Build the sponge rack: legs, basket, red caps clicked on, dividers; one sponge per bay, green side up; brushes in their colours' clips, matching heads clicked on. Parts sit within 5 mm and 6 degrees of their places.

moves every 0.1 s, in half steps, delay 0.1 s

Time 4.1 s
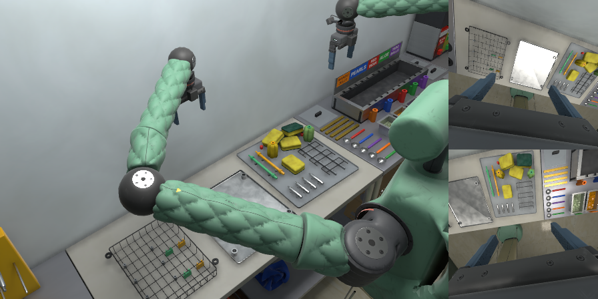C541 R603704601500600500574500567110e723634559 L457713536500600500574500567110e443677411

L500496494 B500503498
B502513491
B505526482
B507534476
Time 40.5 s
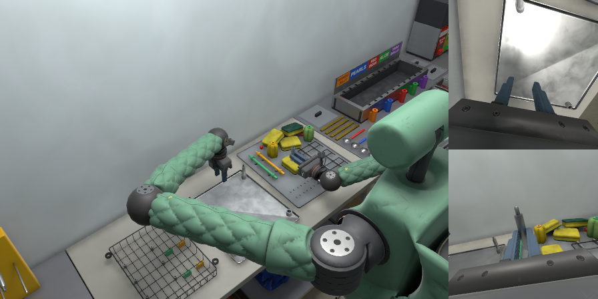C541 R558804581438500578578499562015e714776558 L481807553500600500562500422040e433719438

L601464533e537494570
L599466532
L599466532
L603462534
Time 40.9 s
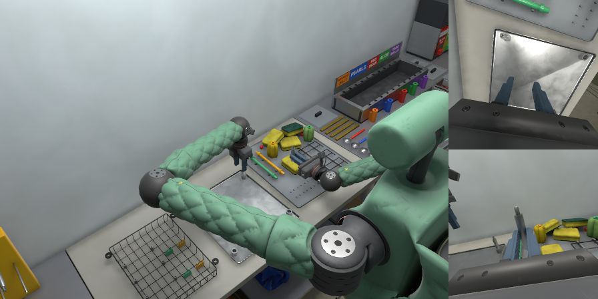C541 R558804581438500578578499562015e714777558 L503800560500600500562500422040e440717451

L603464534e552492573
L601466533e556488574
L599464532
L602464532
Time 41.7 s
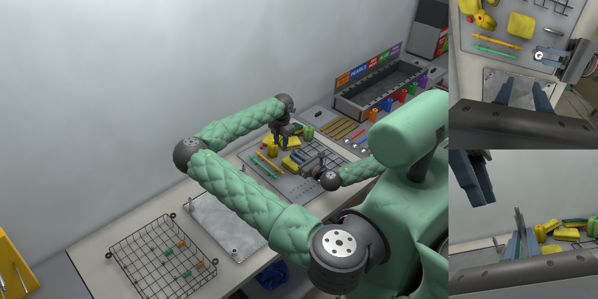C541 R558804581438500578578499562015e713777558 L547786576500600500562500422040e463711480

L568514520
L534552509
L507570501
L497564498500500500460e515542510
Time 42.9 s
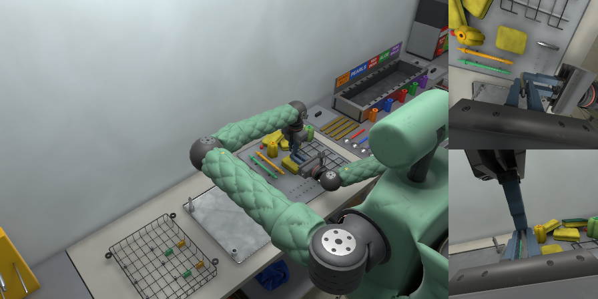C541 R558804581438500578578499562015e713777558 L559800580500600500562500422015e474719489

hold
R502496497500500500523
hold
R500496497
hold
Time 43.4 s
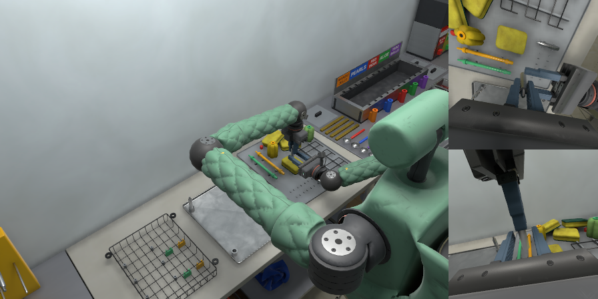C541 R558804581438500578578499562038e713776558 L559800580500600500562500422015e474719489

R505496491
R519498472
R535502459495500496500
R544510460480502487500e531470499
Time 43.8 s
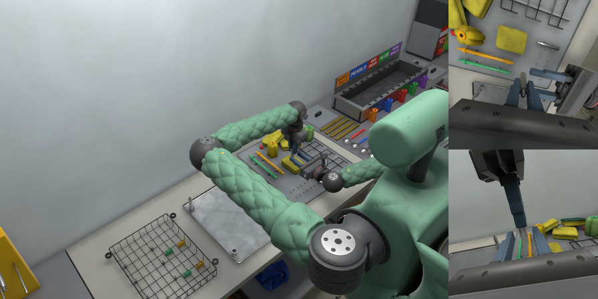C541 R561804577438500578578499562038e715776557 L559800580500600500562500422015e474719489

R547520473466502476496e531450509 L500498490
R539528492456502466500e524440518 L496506469
R532532505450502461500e512440524 L492514448
R529532508448502459500 L488518427
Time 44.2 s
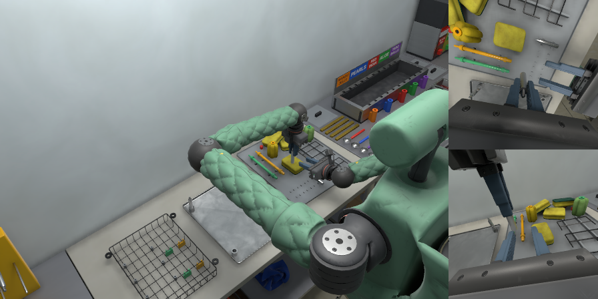C541 R570810574442533575579500561034e721767558 L558801576499600500562500422015e473719488

R529532508445502460500 L488522415
R533530506445502460500 L489524410
R536528503447502461500 L492524410
R540530504444502459500 L490526406e466510466
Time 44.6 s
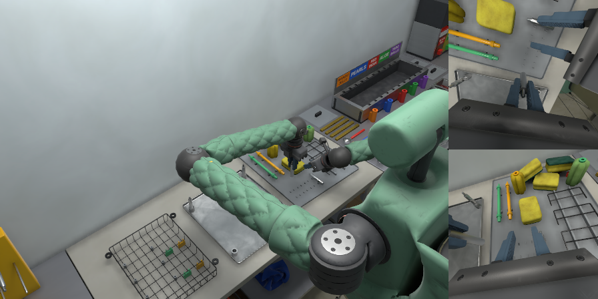C541 R577817576459573554580500560034e722756563 L556807559500600500562500422015e464721480

R540528504440502456500e469474529 L488526402e465510463
R539526502442502454500e459486529 L487526403499500502500
R538526500442502454500e453498527 L487528399
R530534498453502466500 L489532423
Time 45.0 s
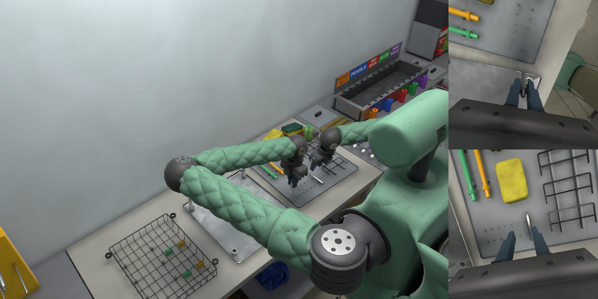C541 R586823577487598518581500559034e718750568 L554813539499600500562501422015e455723471

R517544498472500481500 L494540455
R508538499 L501532483
R504518498 L502514494
hold
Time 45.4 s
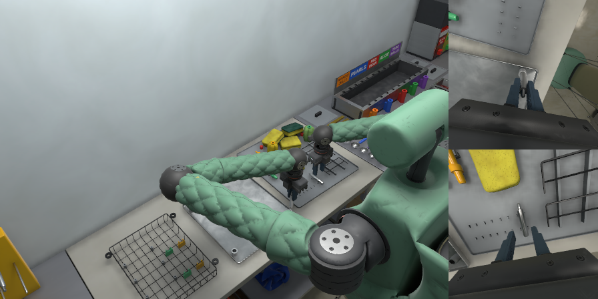C541 R589831577500600500581500559034e713752569 L553821530499600499562500422015e451727466

hold
hold
hold
hold
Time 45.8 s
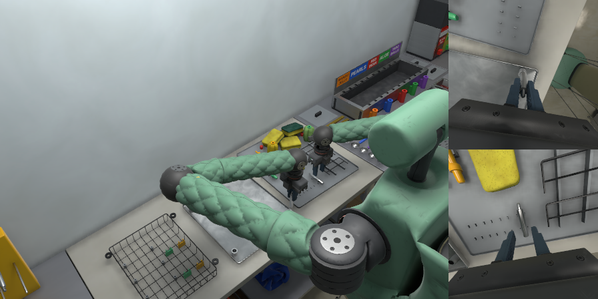C541 R589831577500600501581500559034e713753569 L552821530499600499562500422015e451727466

hold
hold
R500516497498500499500 L493510492
R500536497 L487522487
R498542496 L487524487
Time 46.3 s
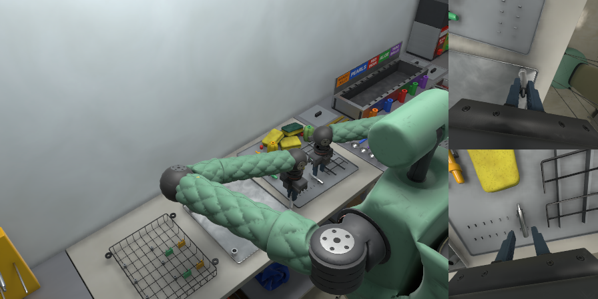C541 R589833577500600500581500559034e713753569 L552821530499600499562500422015e451728466

R500534497 L493516492
R501528498 L498514496
R502526497 L500512497
R500514497 L500506497
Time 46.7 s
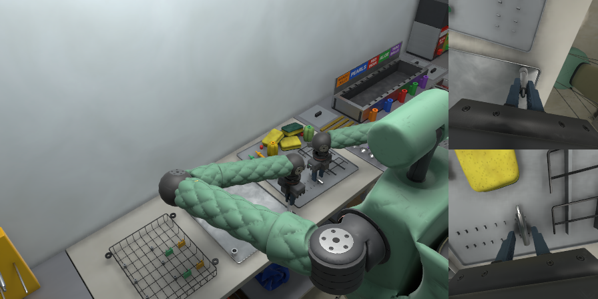C541 R589841577500600500581500559034e711757569 L550826529499600499562500422015e450731464

R500502497 L500500497500500500500
hold
R500496497501500498466
hold
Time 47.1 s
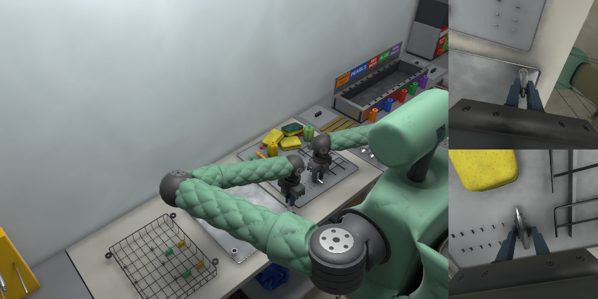C541 R589844577500600500581500559034e711758568 L550827529499600499562500422015e451732464

hold
hold
hold
hold
R498470499503500502500 L500504497
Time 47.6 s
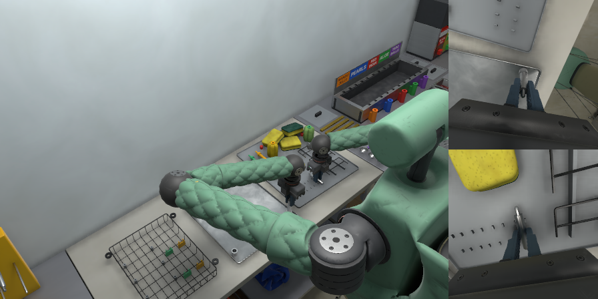C541 R589844577501600500581499559015e711758569 L550827529499600499562500422015e451732464

R497442500509500507500 L500514497
R495430506528500522500 L500518497
R491434511547500534500 L500514497500500500525
R482434516558498543500e552472479 L501506496
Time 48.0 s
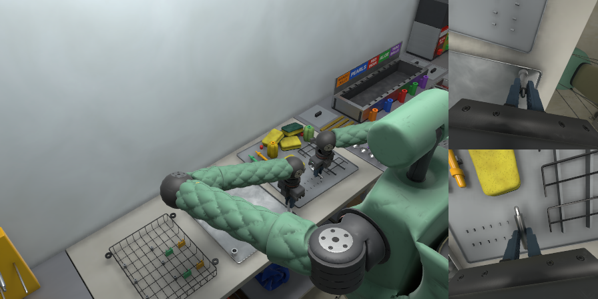C541 R588833578490599514581500558015e715754568 L550831529499600499562500422015e451733464

R472438519560498544500
R462444526558498546500
R455450531557498544500 L498500499
R454452533560498544500
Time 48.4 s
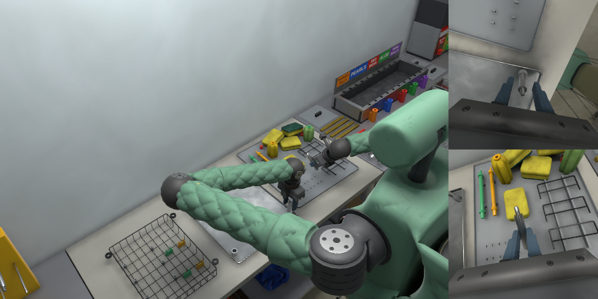C541 R582821584461576552580501559015e725750563 L550831529499600499562500422040e451734464

R457454530556498541500
R455452528558498543500e488554486
R458450525556498541500e480560487
R462454519552498538500e477560487 L500482497
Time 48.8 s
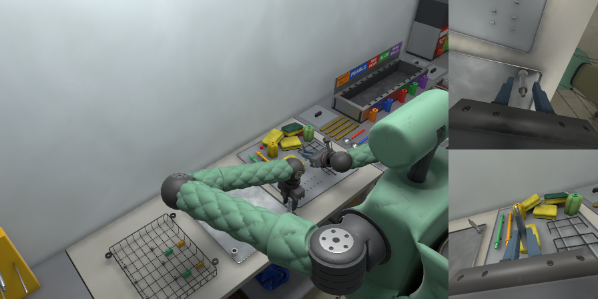C541 R572811591443534575579500561015e726759559 L550831529499600499562500422040e451734464

R471464515544498532500 L500456500
R480476510530498521500 L504436508e500460510
R490488503514500511500 L507428521
L513430545
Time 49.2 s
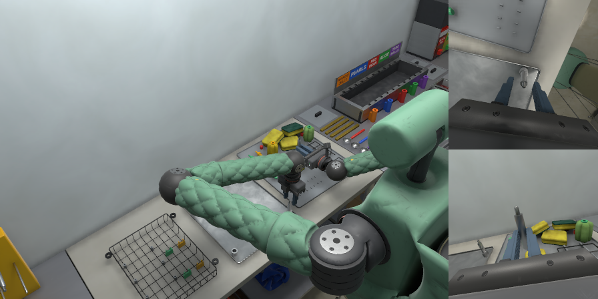C541 R567804594438502578578499562015e722769557 L551822530499600499562500422040e451729465

L519436570
L525442585
L526444591
L524444590e549476554
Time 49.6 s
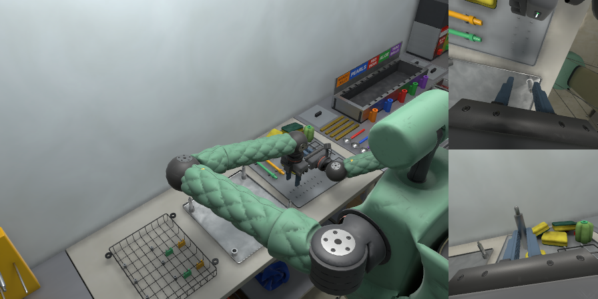C541 R567804594438501579579500562015e722770556 L555809546499600498562499422040e456723473

L524446587
L524444590503500500500
L524444590
L524444590e563484552
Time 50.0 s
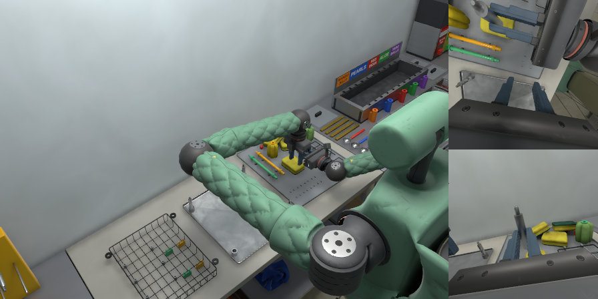C541 R567804594438501579579500562015e722770557 L560798566499600499562499422040e466717483

L524444590e566484549
Re494498501 L524448590e570488550
L523462584501500498500e570500547
L518494568e562516538
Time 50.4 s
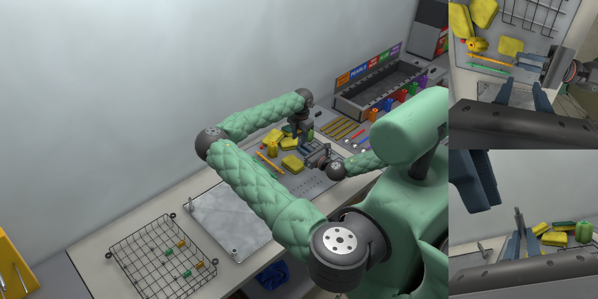C541 R567805594438501579579500562015e721768556 L566787586500600499562499422040e479712493

Re496500502 L509534537503500500500e543532526
L501568508e524546511
L498570496e520550510
L498540496502500501460e518530509
